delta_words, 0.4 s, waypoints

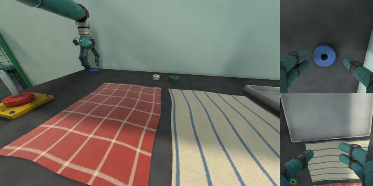R 378 -47 154, 0 100 -1, -26 0 -96, 46, tips 0 -33 145, 12 31 147, -12 31 147. L -278 116 561, 0 100 -1, 24 1 97, 62, tips 0 41 145, 12 -39 147, -12 -39 147. Base. Head 14 29. Camera 162, 0 48 88, 100 0 0

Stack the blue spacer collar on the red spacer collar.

R right 0 tipaway 0 open 1t500500500i500500500m500501500 L down 3 away 4 tipaway 0 open 1t500500500i500500500m500501500 B500500500
